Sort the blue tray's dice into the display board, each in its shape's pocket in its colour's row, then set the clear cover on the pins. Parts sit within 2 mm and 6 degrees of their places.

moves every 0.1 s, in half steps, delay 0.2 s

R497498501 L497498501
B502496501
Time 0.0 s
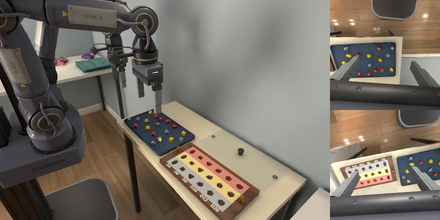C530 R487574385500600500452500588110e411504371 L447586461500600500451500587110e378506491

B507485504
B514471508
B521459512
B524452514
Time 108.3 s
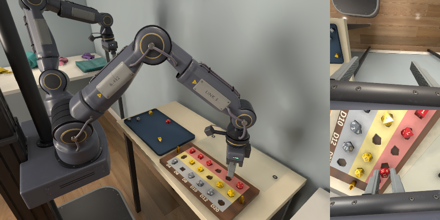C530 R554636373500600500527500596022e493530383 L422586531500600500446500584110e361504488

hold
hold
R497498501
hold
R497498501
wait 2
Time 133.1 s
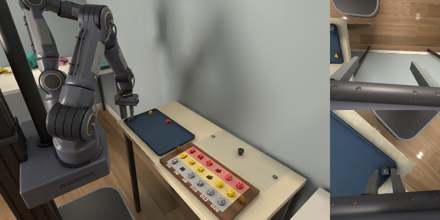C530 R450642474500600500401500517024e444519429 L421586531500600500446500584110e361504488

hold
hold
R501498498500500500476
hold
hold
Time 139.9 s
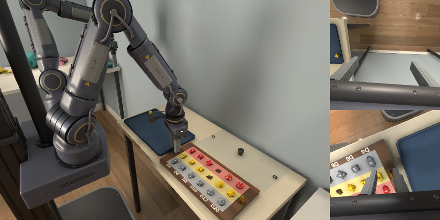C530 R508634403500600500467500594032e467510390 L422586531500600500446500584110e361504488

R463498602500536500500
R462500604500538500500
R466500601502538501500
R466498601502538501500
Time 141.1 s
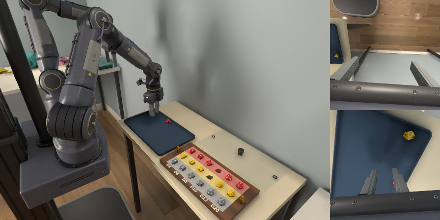C530 R484634474500600499552501585032e440522434 L421586531500600500446500584110e361504488

R478514565503530499500
R485514539502522501500
R492512518500516500500
R498508505
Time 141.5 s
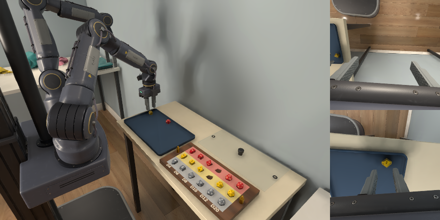C530 R478637491500600500572500570032e433532444 L421586531500600500446500584110e361504488

hold
hold
hold
hold
hold
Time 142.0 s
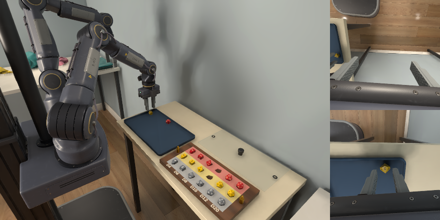C530 R477638493500600500575500566032e432535446 L421586531500600500446500584110e361504488

R502496496
hold
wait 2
R499518497
R499536497
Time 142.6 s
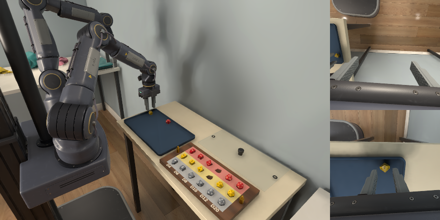C530 R477638492500600500575500566032e432534446 L421586531500600500446500584110e361504488

R499532497
R498518499
R499508497
hold
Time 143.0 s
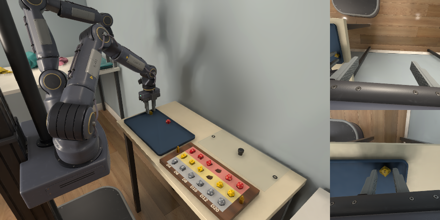C530 R477643492500600499575500566032e433537448 L421586531500600500446500584110e361504488

hold
R501498498502500501468
hold
hold
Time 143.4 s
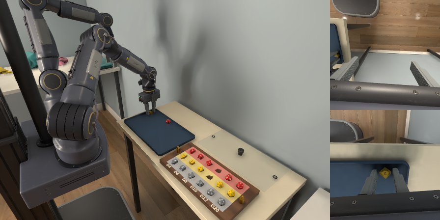C530 R477645492500600500575500566032e434538448 L421586531500600500446500584110e361504488

hold
hold
hold
R499496497
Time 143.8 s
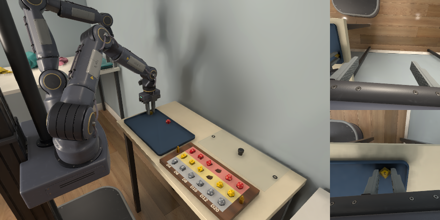C530 R477645492500600500575500566024e434538448 L421586531500600500446500584110e361504488

R499486497
R499472497
R501458494500494500500
R505452489500486500500
R511454476500476500500
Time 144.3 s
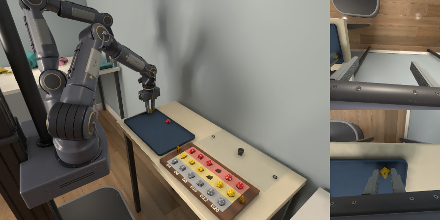C530 R477641492500600500575500566024e433536447 L421586531500600500446500584110e361504488

R517462462500468500500
R526480446498464499500
R530494437498464499500e526474472
R533498431500464500500e529474469
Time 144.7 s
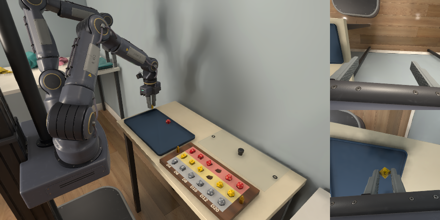C530 R480632486500600500560500580024e435528441 L421586531500600500446500584110e361504488

R533498431500464500500
R532498433500464500500
R531500435500464500500
R533498431500462500500
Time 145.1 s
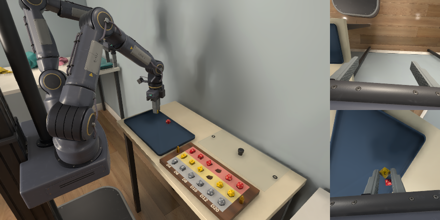C530 R487632474500600500539500592024e442522434 L421586531500600500446500584110e361504488

R532498433500464500500
R532498433500464500500
R533498431498462499500
R532498433498464499500
